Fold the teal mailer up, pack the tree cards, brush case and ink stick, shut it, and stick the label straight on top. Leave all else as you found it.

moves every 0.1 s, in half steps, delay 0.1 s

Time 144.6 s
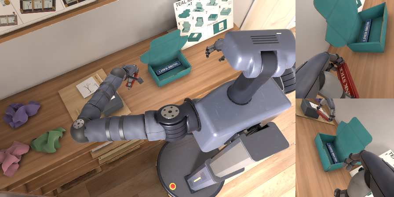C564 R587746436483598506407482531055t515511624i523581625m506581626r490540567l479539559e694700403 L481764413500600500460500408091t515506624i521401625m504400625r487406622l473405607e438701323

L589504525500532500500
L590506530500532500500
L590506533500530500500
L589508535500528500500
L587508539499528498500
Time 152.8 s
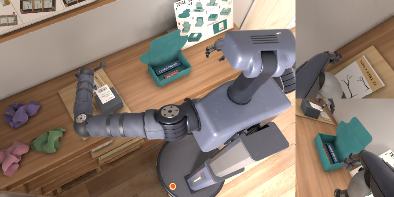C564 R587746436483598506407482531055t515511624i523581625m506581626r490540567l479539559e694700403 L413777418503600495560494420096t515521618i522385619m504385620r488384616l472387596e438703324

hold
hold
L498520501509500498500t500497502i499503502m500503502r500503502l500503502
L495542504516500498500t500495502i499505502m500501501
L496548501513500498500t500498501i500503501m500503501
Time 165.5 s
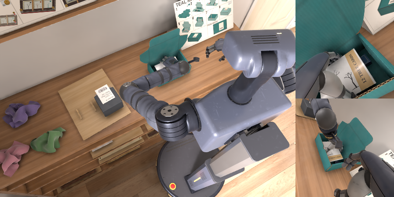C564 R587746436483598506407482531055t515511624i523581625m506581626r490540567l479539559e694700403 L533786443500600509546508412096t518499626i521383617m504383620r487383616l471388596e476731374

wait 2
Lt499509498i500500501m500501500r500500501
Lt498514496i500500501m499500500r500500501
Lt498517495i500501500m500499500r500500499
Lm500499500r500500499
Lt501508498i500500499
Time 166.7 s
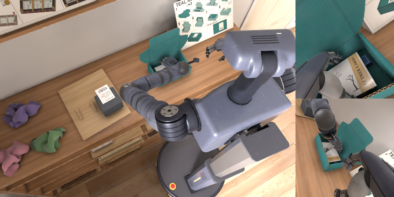C564 R587746436483598506407482531055t515511624i523581625m506581626r490540567l479539559e694700403 L533786443500600510546508412096t517504625i521383617m504385621r487383616l471388596e476731374

Lt503497501
Lt502497501
Lt499507498i500505503m500505503r500504503l500504503
Lt496516495i500512507m500513505r500512506l501510507
L500498500i500512507r500513505
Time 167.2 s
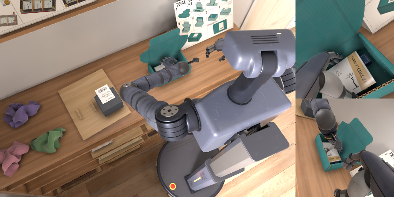C564 R587746436483598506407482531055t515511624i523581625m506581626r490540567l479539559e694700403 L533786443501600509546508412096t519503625i521385619m504387622r487385617l471390598e476731374

L502496499i500513505m500512502r500513503l501510506
L502494499t499500500i500505502m500499501r500505501l500504502
L500492500t500488503i500505502m500500501r500503500
L500490500t500475506i499510503m500504501r500503500l500501501
L500480500t500474504i499512503m500507500
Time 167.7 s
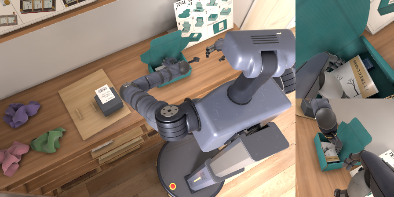C564 R587746436483598506407482531055t515511624i523581625m506581626r490540567l479539559e694700403 L533785443500600509546508412094t515507624i521399626m504397626r487399621l473402606e475730375

L500470500t500478502i500513501m500509499r500503500l499500500
L498458501t500489500i500507500e493478510
L500448500t500493500i500505499m500504500
L500440500t500520497i500489498m500497500
L500440500i500489498
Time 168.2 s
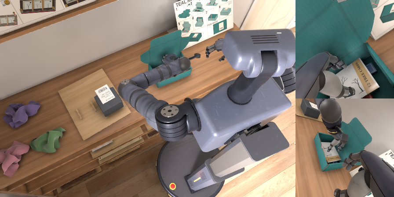C564 R587746436483598506407482531055t515511624i523581625m506581626r490540567l479539559e694700403 L533774443501600509546508412056t515482627i521414627m504407625r487402621l472402606e474725377

L500462500
hold
L500498500
hold
hold
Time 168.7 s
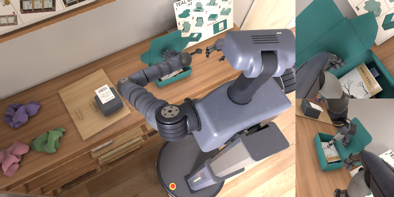C564 R587746436483598506407482531055t515511624i523581625m506581626r490540567l479539559e694700403 L533767443501600509546508412085t515503624i521403626m504403625r487402621l472402606e473724378

hold
Lm500501500
Lt500503500i499497500m500514498r500508500l501501501
Lt500506499i497494499m501540483r501534493l502520505
Lt500508499i495493498m501546464r502553470l506548495
Lt500507499m502536453r502546454l507556468
Li498497499r502523454l504536449
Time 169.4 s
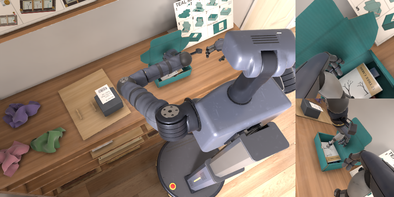C564 R587746436483598506407482531055t515511624i523581625m506581626r490540567l479539559e694700403 L533767443501600509546508412073t515510624i517397624m505448599r488448604l476439609e473724378

Ll501510461
Ll499498483
Lm500500499l500499496
Ri500502500 Lr500500499l500499497
Rt500495501i498508501m499489495 Ll501500498
Rt500486501i495514501m498473481
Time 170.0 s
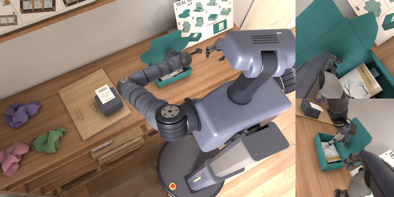C564 R587746436483598506407482531056t515511624i523582625m506581625r490540567l479539559e694700403 L533767443501600509546508412072t515513623i516394624m506457575r490460567l478461560e473724378

Rt500482500i494519499m499466462
Rt500482498i494516497m501475459
hold
Rm501497489
Rm500499494
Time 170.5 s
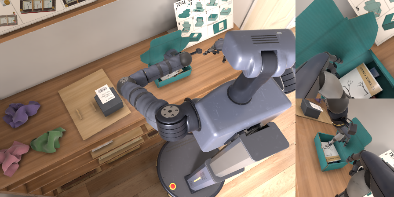C564 R587746436483598506407482531071t515489623i516605624m506544579r490540567l479539559e694700403 L533767443501600509546508412072t515512623i516394624m506457575r490460566l479461560e473724378

hold
R498500501498502501500t500508501i499490502 L499494498t499491502i499510502
R494498512490518513500t500516501i499481502 L491456494505502496500t499483502i499518502e479480496
R491494524480536523500t500515501 L481416492510504490500t500484501e460462490
R490494527476544528500t500512500i500488500 L474396489512506489500t500489500i500511500
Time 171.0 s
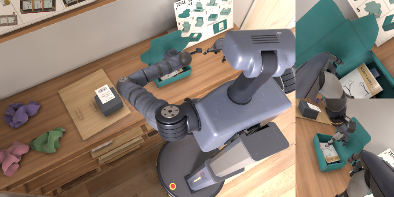C564 R586746438477597502411478541053t515499624i515592626m506543575r490540567l479539559e695700402 L532761443503599512545509411054t515501625i515408626m506457575r490460566l479461560e469720377

R489494526476544528500t500513500i500489500 L476394488512506489500t500491500i500510500
R488494527476544528500t500514500i500488500 L477394490512504489500t500488500i500511500
R489496528474544529500t500512500i500488500 L478396491510504487500t500489500i500511500e464458482
R490498527474544529500t500509500i500495500 L476400495510506487500t500491500i500505500e466456481
R489496526474546529500t500502500i500496500 L476410501512506489500t500493500i500506500e467460480
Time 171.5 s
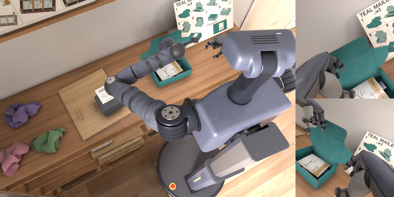C564 R582744445452587495443473577026t515518624i515574625m506543575r490540567l479539559e695703400 L526733441515596522542514411029t515484625i515424626m506457574r490460566l479461560e459709372

R486496525474546529500t500502500m500501500 L474432515508504491500t501497499i501508499m500500499r500500499l500500499e479474486
R488496527473544528500i500496500 L471454532505502494500t500499500i500503500m500499500r500499500l500500499e484484489
R488496527473544528500t501508498i501490498m500501498r500500498l500500499 L468484554t500496499i500505499m500499500
R488498527476544528500t500502500i500497500m501500500r500500499l500499500 L468504564502500499500t501488498i501510498m500500498r500499498l500499498
R484498532478536524500i500502500 L480508543t500499500i500499500m500501500r500501500l500500501
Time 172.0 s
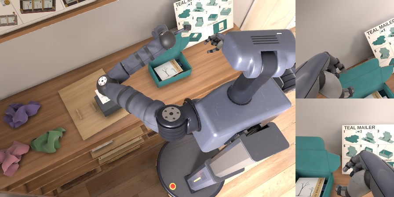C564 R578742452429570501486485598017t515524624i515567625m506544573r490540566l479539559e690722396 L519720449521594527541517410020t515478624i515431625m506456574r490459566l479461559e456705370

R478498541479522518500m500500501r500500501l500500501 L491504514m500500501r500501500
R470496553483504510500 Li499493501l500500501
R465498566490486503500
R460500583495468496500
R461498587498458494500
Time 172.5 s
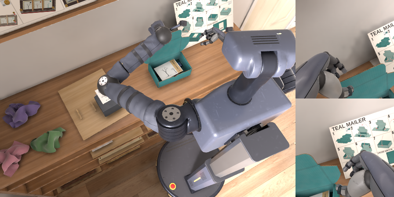C564 R570742466422562494492499600021t515522624i515572625m506544574r490540566l478539560e678727408 L517720453521594528541517410021t515478624i515429625m506456575r490460566l478461559e456705370

R473494558499470496500
R490494520502488499500
L502498496
R505498496
hold
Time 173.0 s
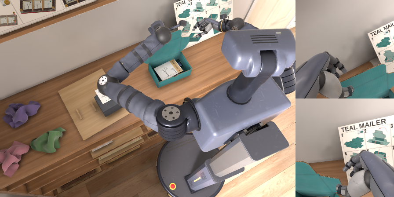C564 R566741475426564481475500597021t515522624i515572625m506544574r490540566l478539560e674725415 L517721453521594528541517410021t515478624i515428625m506456575r490460566l478461559e456705370

hold
R500500503
R500500503 L500500500
R501500502
hold
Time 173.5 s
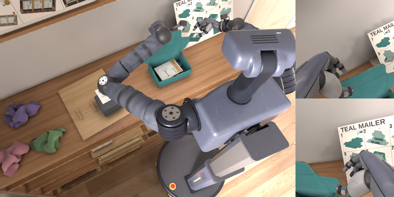C564 R566742476426564481475500597021t515522624i515572625m506544574r490540566l478539560e673725415 L517721453521594528541517410021t515478624i515428625m506456575r490460566l478461559e456705370

hold
hold
L504514505
L507528510
L510536513
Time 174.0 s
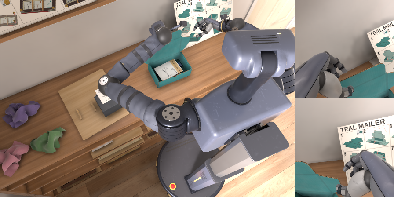C564 R566742476426564481475500597021t515522624i515572625m506544574r490540566l478539560e673725415 L518724454521594528541517410021t515478624i515428625m506456575r490460566l478461559e457707370

L510536513
L510534513
L508530511
L505520506
hold
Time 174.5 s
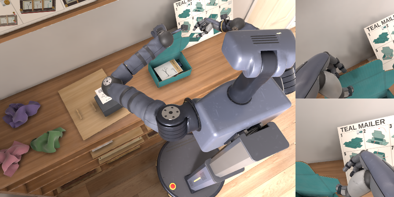C564 R566742476426564481475500597021t515522624i515572625m506544574r490540566l478539560e673725415 L520732457521594527541517410021t515478624i515428625m506456575r490460566l478461559e459711371

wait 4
L499498498
hold
L500498497
hold
hold
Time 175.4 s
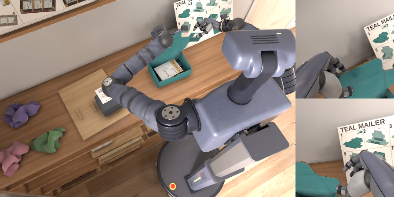C564 R566742476426564481475500597021t515522624i515572625m506544574r490540566l478539560e673725415 L520732457521594528541517410021t515478624i515428625m506456575r490460566l478461559e459711371

Lt500495500i500504500
Lt500494500i500505500
hold
Lt500495500i500505500
Lt500496500i500505500
Lt500496500i500505500
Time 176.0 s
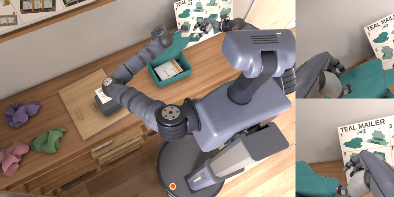C564 R566742476426564481475500597021t515522624i515572625m506544574r490540566l478539560e673725415 L520732457521594528541517410011t515471624i515434625m506456575r490460566l478461559e459711371

Lt500496500i500505500
Lt500496500i500505500
Lt500496500i501505500
Lt500496500i501506500
Lt500495500i501506500
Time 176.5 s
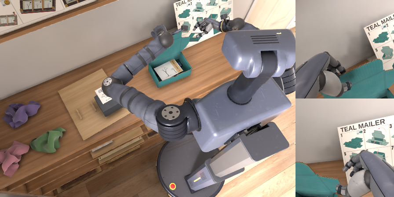C564 R566742476426564481475500597021t515522624i515572625m506544574r490540566l478539560e673725415 L520732457521594528541517410002t515466624i516442626m506456575r490460566l478461559e459711371

Lt500495500i501506500
Lt500495500i501505500
Li500502500
Lt500492497i501510496m500500499r500499499
Lt502483493i503519492m500500497r500500497l501500498
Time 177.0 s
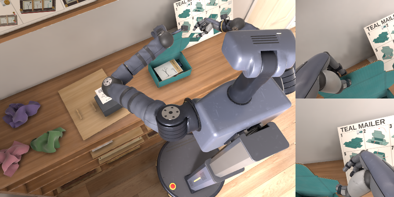C564 R566742476426564481475500597021t515522624i515572625m506544574r490540566l478539560e673725415 L520732457521594528541517410000t515461625i517446626m506456575r490460566l478461559e459711371

L500500500503500500500t503476489i505525488
L502502493515500506500t503473488i504521490m500500497r500500497l501499497e493502490
L506506485527500512500i504519490m500500497r500500497
L509506478531500514500t502475489i504521489m500500497r500500497l501500498
L509508478534500515500t502477490i504523489m500500497r500500497l500500498
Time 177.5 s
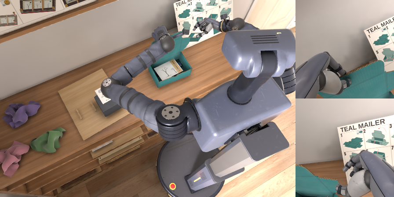C564 R566742476426564481475500597021t515522624i515572625m506544574r490540566l478539560e673725415 L521732455516591540540531414000t516460624i517448626m506456570r490460561l479460556e458714368

L508510481534500515500
L508512481534500515500m500500497r500499497l500500498
L508514481532500516500
L508514484532500516500i504524488m500500497l500499498
L506518485534500515500e503530478
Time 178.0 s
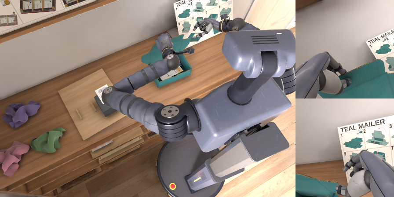C564 R566741476426564481475500597021t515522624i515572625m506544574r490540566l478539560e673725415 L523733451504576565533560428000t516460624i517448626m506456566r490459558l479460553e458723362

L506520485534500515500m500499497r499499499l500499498
L506524485534500515500
L505526486532500516500
L505530486532500516500r500499499
L504534489532498516500e514528485
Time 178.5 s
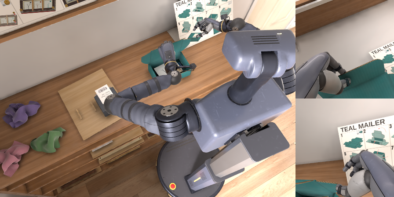C564 R566741475426564481475500597021t515522624i515572625m506544574r490540566l478539560e673725415 L525735447496552585523583450000t516459623i516447626m506455563r490459557l478459551e460731356

L503538490532498516500e514526489
L502540493532500516500t502481492r500499499e516526491
L500544497532500516500e518526494
L499546498531500514500e523524500
L496550505527500512500
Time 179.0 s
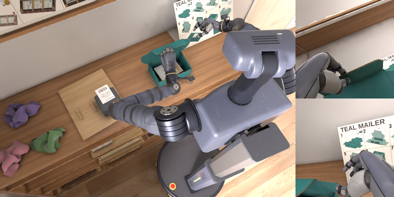C564 R566741475426564481475500597021t515522624i515572625m506544574r490540566l478539560e673725415 L526741445490522597510597479000t515458623i516446626m506455563r490457556l478459551e465737355

L494548509523500510500
L494534509513500508500
hold
hold
hold
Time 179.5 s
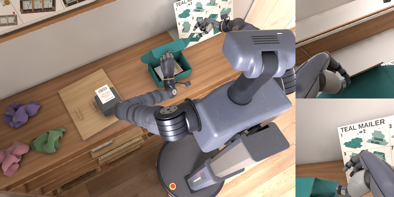C564 R566741475426564481475500597021t515522624i515572625m506544574r490540566l478539560e673725415 L525747446489506599504600494000t515460624i516446626m506455563r490457556l478459551e468740356

L498502501500500500500
hold
hold
hold
L500500500500500500500
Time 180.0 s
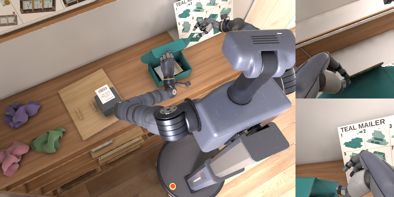C564 R566742476426564481475500597021t515522624i515572625m506544574r490540566l478539560e673725415 L525746445490505599504600495000t515460624i516447626m506455563r490457556l478459551e468740356

hold
Lt503478490
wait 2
Lt501489496i502513495
Lt500501500i500501500
Lt500502500i500499500
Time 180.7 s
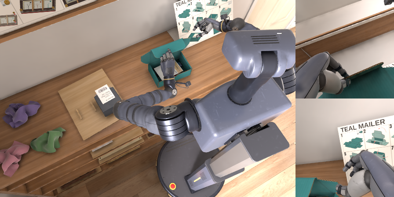C564 R566741476426564481475500597021t515522624i515572625m506544574r490540566l478539560e673725415 L526746445490504599504600496000t515460624i516447626m506455563r490457556l478459551e468740356

Lt500503500i500498500
Lt500504500i500498499
Lt500508500i499494498m500500502r500501502l500501501
Lt500515500i499485497m500503504r500502506l501502505
Li499484497m500500505r500501504l500501504
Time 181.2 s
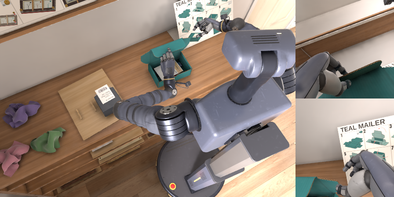C564 R566742476426564481475500597021t515522624i515572625m506544574r490540566l478539560e673725415 L526746445490505599503600496006t514467624i515437626m506455564r490458557l478459551e468740356

Lt501509500i500487498m500502505r500503504l500501503
Lm500500506r500501506l500500502
L498504491496500498500m500500506
L501508474492498499500i500502501m500499505l501500502
L498508461492498496500i500504501
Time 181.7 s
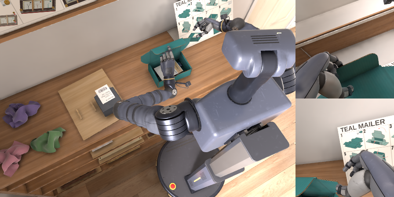C564 R566742476426564481475500597021t515522624i515572625m506544574r490540566l478539560e673725415 L526747444490507599504600494025t515478624i515420623m506457573r490460565l478460556e467740354

L493502458494500492500i500506501l500500502
L484496459492500483500i500508500l500500502
L478492464486500475500i500508500
L469490468482500469500i500507500
L461490472478500461500i501506500e466480465
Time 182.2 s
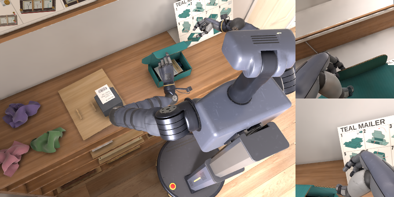C564 R566742476426564481475500597021t515522624i515572625m506544574r490540566l478539560e673725415 L522747434491519598518597483022t515478624i515426625m506456575r490460566l478461559e461740345

L454490475475500454500i500505500
L449488478473500450500
L446490478473500450500
L448490477473500450500
L449490478473500450500e456446455
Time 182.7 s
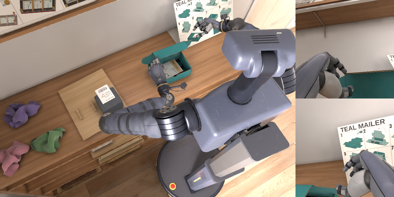C564 R566742476426564481475500597021t515522624i515572625m506544574r490540566l478539560e673725415 L509745427505543590556573462020t515478624i515430625m506456575r490460566l478461559e451731333

L447488480473502450500i500498500
L447488480471502452500
L447490480471500452500
L448492487471504454500i500499500
L447494500473508460500
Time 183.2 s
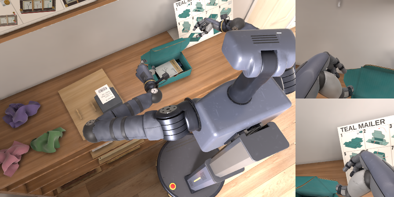C564 R566742476426564481475500597021t515522624i515572625m506544574r490540566l478539560e673724415 L496743421530557577580529447021t515478624i515429625m506456575r490460566l478461559e441712319

L449496518474516469500
L452498539477528480500
L455496554483534490500
L461496562489536498500
L469500566492538503500e493468550
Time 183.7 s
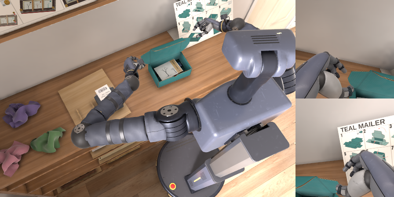C564 R566742476426564481475500597021t515522624i515572625m506544574r490540566l478539560e673724415 L485742429556562555569501428021t515478624i515429625m506456575r490460566l478461559e438699316

L478498551497528502500e494466549
L489496526498512501500
L498500504
hold
hold
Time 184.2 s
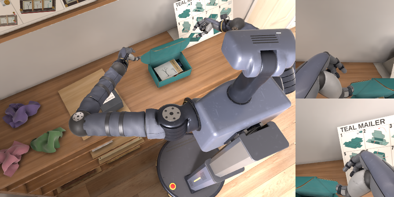C564 R566742476426564481475500597021t515522624i515572625m506544574r490540566l478539560e673725415 L481741437563564543557499418021t515478624i515429625m506456575r490460566l478461559e437695323

hold
hold
L501502502
hold
hold
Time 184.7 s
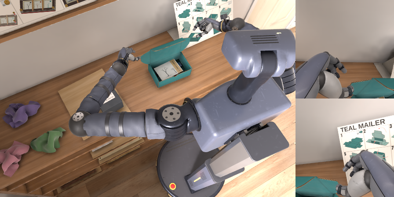C564 R566742476426564481475500597021t515522624i515572625m506544574r490540566l478539560e673725415 L481742437563564543557499418021t515478624i515429625m506456575r490460566l478461559e437695323

hold
R488512494 L513512508
R476524491 L527526512
R469530488 L532532516500502500500
R469530488500502500500 L530530517
